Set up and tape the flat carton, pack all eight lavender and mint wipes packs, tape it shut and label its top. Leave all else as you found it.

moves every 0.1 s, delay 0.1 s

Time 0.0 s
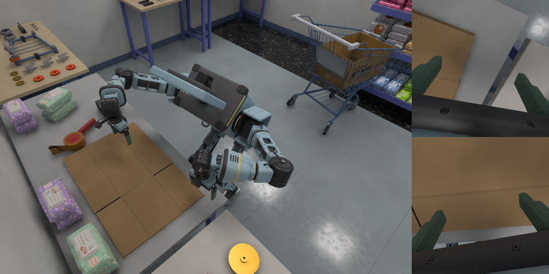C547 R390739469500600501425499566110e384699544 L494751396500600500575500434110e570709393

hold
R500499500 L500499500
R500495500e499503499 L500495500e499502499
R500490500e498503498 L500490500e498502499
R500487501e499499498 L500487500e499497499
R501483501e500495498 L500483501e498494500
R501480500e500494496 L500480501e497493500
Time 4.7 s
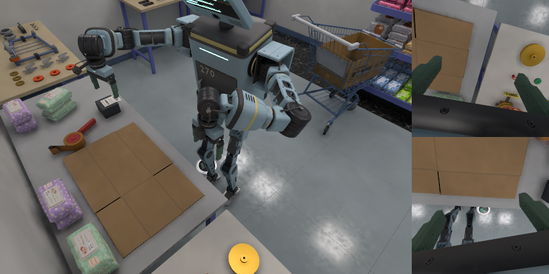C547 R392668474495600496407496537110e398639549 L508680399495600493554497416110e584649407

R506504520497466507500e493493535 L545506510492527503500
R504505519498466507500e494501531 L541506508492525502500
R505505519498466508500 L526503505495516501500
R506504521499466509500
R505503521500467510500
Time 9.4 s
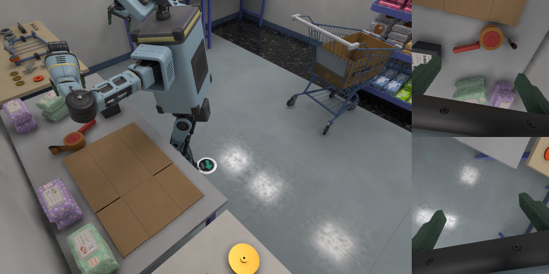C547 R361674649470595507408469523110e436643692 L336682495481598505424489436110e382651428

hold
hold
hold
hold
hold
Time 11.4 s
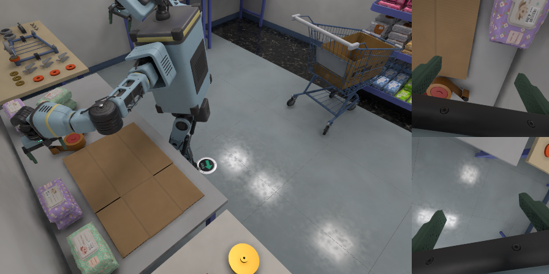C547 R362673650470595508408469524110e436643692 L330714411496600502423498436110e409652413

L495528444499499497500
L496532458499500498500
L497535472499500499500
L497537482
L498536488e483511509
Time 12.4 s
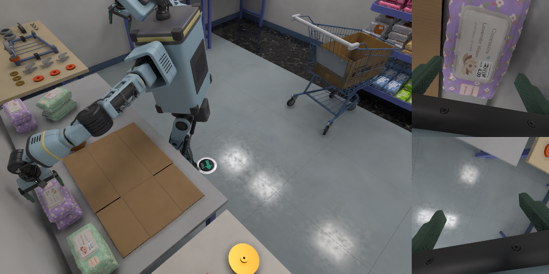C547 R362673650470595508408469524110e436643692 L329738388500600500424500435110e395661419

hold
L499501501
L498501501
hold
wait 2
R500502500 L500499500
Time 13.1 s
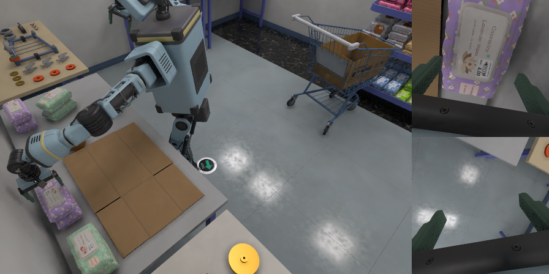C547 R362673650470595508408469524110e436643692 L328738388500600500424500435110e395661419

R499507500500500499500e494514501 L500498500e502500497
R499512500e490524502 L500498500e504501496
R499516500e488530504 Le504504495
R500513500500500500500e489529504 Le506505494
R501518500e488533504 Le506509495
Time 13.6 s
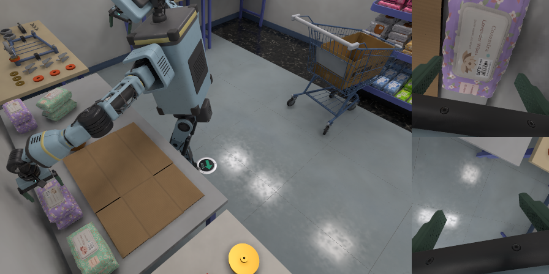C547 R361682650472596507407471524110e431655693 L328738388500600500424500435110e396663417

R500516500e489532503 Le506510495
R500517500e489533503 Le505512496
R501517500e489532502 Le505514497
R501517500e490531501 Le504514498
R500514500e490528501 L500500500e503513498
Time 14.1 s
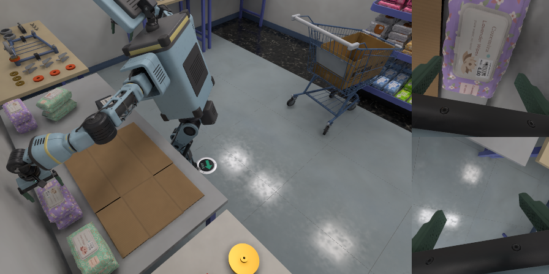C547 R362691650471595508408470524110e426673694 L328738389500600500424500435110e399670416

R500512499500500501500e491524500 Le502512499
R501510499e493520500 Le501510499
R501506500e495515499 L499500499
Re495511498
R500501500 L500501500
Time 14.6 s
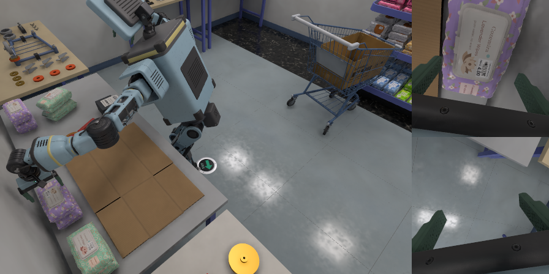C547 R362695650470595508408469524110e422683694 L328738388500600500424500435110e400674415

R500501500500500500500
hold
hold
L510506499496501504500
L518510499493502507500
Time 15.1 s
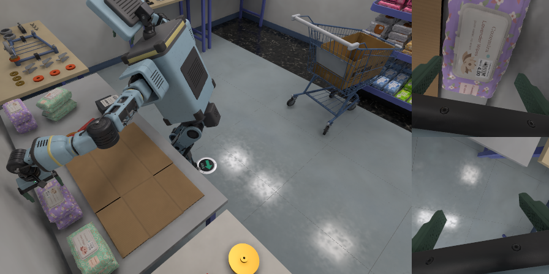C547 R362695650470595508408469524110e422684694 L331739388496600496423494436110e403672415

L515512500493501508500e530489495
R500500500 L506515501493500508500
L500514500494500507500
L499511499496500506500
L497507497
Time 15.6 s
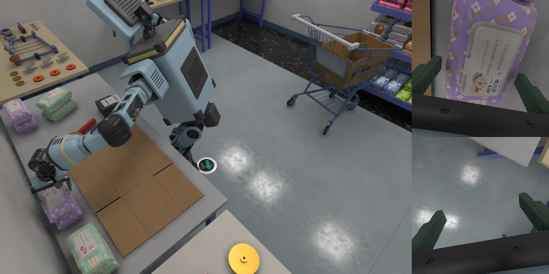C547 R362695650470595508408469524110e422684694 L333745388483598486425478438110e413668413

L495504495501500499500
L494506495505500493500
L496509497509500489500
L498511499511500487500
L499510500511500487500
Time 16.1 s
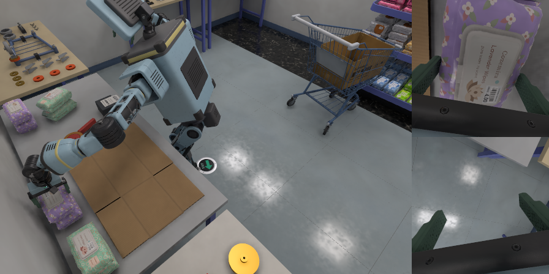C547 R362695650470595508408469524110e422684694 L331750386500600500423500436110e402674415

L500510501509500488500
L501509501508500490500
L503506503
L505504504
L505506502497500503500
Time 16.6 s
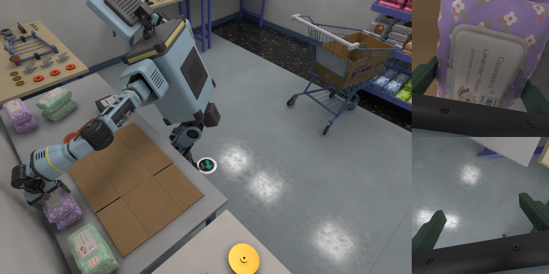C547 R362695650470595508408469524110e422684694 L332753387511599509424514437110e392679418

L503509502494500506500
L501511501493500507500
L500511500495500507495
L500507500497500504500
hold
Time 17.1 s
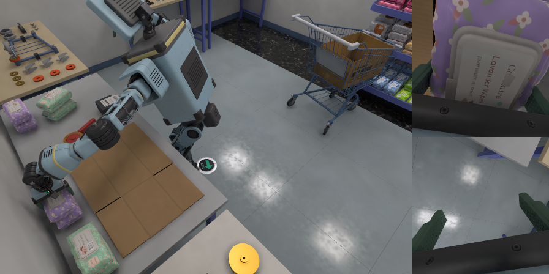C547 R362695650470595508408469524110e422684694 L332757388499600499423499436106e400676415

L501502501500500500495
hold
L501501500501500500495
L501501500
hold
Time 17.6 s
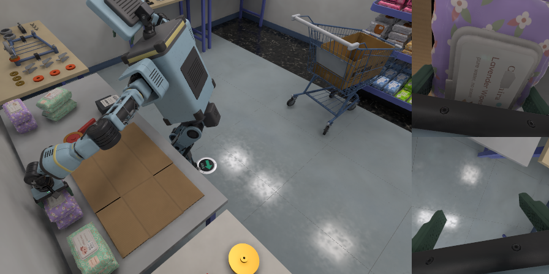C547 R362695650470595508408469524110e422684694 L332757388499600500423499436101e400675415

L501502500500500499500
L501502500500500499495
hold
hold
L501499500
L501488501500500499495
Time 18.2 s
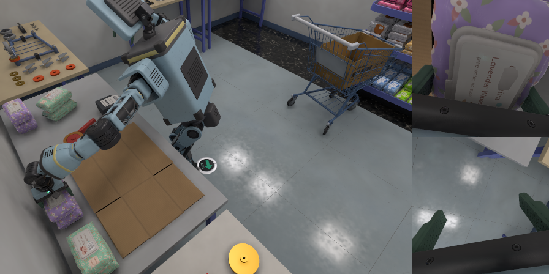C547 R362695650470595508408469524110e422684694 L332757388499600499423499436100e400675415

L501474504
L500457513
L499444524
L499444535500503500495
L498453544500507500500
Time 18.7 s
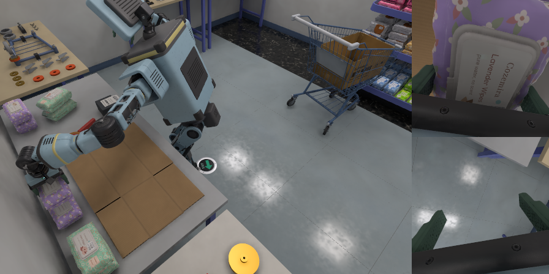C547 R362695650470595508408469524110e422684694 L332732400499600499421499439098e407670414

L497465555500511500500e506499499
L497474564501514500500e500503500
L498478568501516500500
L498478571501517500500
L497478572500517500500
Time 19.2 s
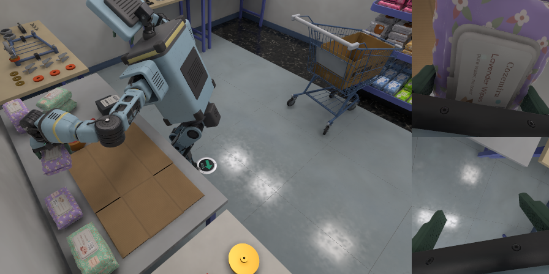C547 R362695650470595508408469524110e422684694 L331718436499600499407498463098e406670414

L497480571500517500500
L497480571501517500500
L497479571501517500500
L497478570501517500500e448511522
L497478571500517500500
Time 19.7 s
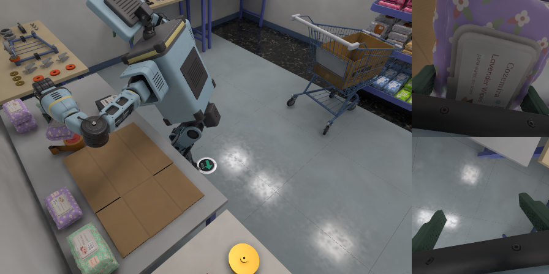C547 R362695650470595508408469524110e422684694 L330708471498600500400498492098e385677421

L497479570500517500500
L497480571501517500500e448493539
L497479571501517500500e455475540
L498479565500515500500e464464539
L499488539500509500500e480477525
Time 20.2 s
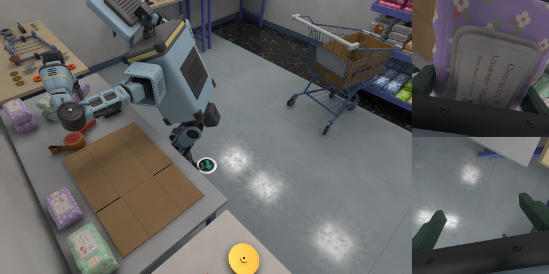C547 R362695650470595508408469524110e422684694 L328698509498600500403498523098e358669443

L500495513e495492507
L500500499e501499499
L500499497500500500500
hold
hold
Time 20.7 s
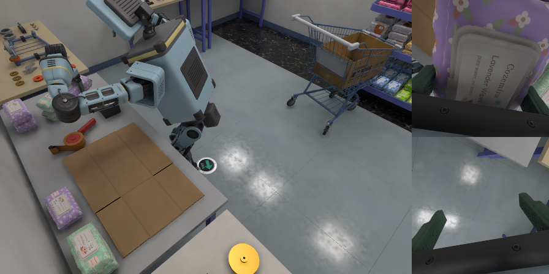C547 R362695650470595508408469524110e422684694 L328697512498600500403498526098e357667445

hold
L500499500
hold
hold
R505503506496512500500e511492505
R511506512492525499500e525483511
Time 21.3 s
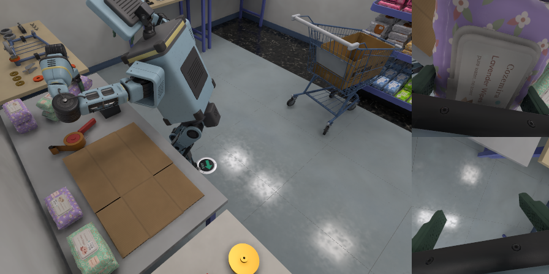C547 R362695650470595507409469526110e424682695 L328697512498600500403498526098e357667445

R514506515491529498500e528482511
R513506514491529498500e524489508
R512508514491530498500
R512507514492530498500
R513507514492530498500
